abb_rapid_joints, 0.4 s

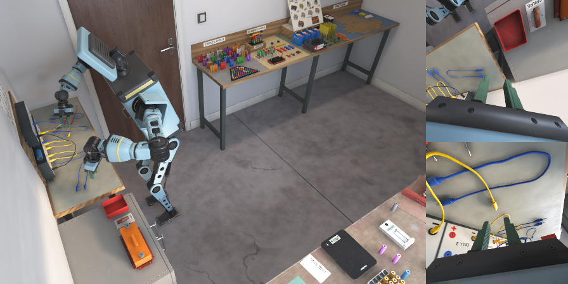R joints 107 73 -115 106 110 -38 -48, 456 -322 77, 24 51 -82, -90 43 0, 30. L joints 127 81 -104 120 95 -78 1, 417 377 233, 20 -16 -97, 61 79 0, 30. Torso joints 474. Base. Camera 435 1616 1432, -37 -63 -68, -85 52 -2
T_ROB_R: MoveAbsJ [106.7,72.8,-115.3,105.8,110.1,-37.7,-47.9], vmax, fine, tool0;
T_ROB_R: g_MoveTo 30.4;
T_ROB_L: MoveAbsJ [127.1,81.2,-104.4,119.6,95.2,-78.0,0.7], vmax, fine, tool0;
T_ROB_L: g_MoveTo 30.2;
Set_torso [474.5];
Set_base [0.0,0.0,0.0];

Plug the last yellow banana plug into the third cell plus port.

T_ROB_R: MoveAbsJ [104.7,71.4,-115.4,104.6,110.4,-36.0,-49.1], vmax, fine, tool0;
Set_base [0.1,0.0,0.0];
